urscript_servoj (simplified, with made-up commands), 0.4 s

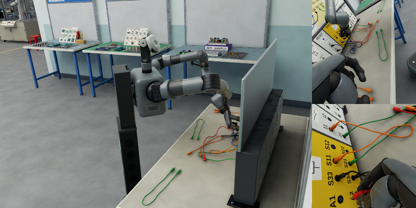R joints 98 64 -111 108 -120 91 74, 543 -320 129, 80 -53 -27, -54 -45 -71, 0, tips 16 37 123, 24 58 126, 6 44 122, -14 43 56. L joints 47 77 -33 99 121 -86 -62, 527 276 190, 0 0 -100, 9 100 0, 14, tips 17 -25 108, 26 -68 109, 6 -43 75, -13 -40 67. Torso joints 659. Base. Camera -211 -1677 921, 16 91 -39, 98 -20 -6
right: servoj([1.7045, 1.1205, -1.9338, 1.8787, -2.0995, 1.5864, 1.2962])
right: rq_move(255)
right: set_thumb([0.016, 0.037, 0.123])
right: set_index([0.024, 0.058, 0.126])
right: set_middle([0.006, 0.044, 0.122])
right: set_ring([-0.014, 0.043, 0.056])
left: servoj([0.8224, 1.3473, -0.5695, 1.7315, 2.1146, -1.4936, -1.0888])
left: rq_move(217)
left: set_thumb([0.017, -0.025, 0.108])
left: set_index([0.026, -0.068, 0.109])
left: set_middle([0.006, -0.043, 0.075])
left: set_ring([-0.013, -0.040, 0.067])
set_torso([0.659])
set_base([0.000, 0.000, 0.0000])

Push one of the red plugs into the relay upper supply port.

right: servoj([1.6965, 1.1354, -1.9404, 1.8803, -2.1055, 1.5815, 1.2992])
right: set_thumb([0.019, 0.059, 0.115])
right: set_index([0.022, 0.040, 0.119])
right: set_middle([0.006, 0.037, 0.118])
left: servoj([0.8217, 1.3483, -0.5692, 1.7327, 2.1146, -1.4935, -1.0886])
left: set_thumb([0.017, -0.025, 0.107])
set_base([0.000, 0.000, 0.0005])
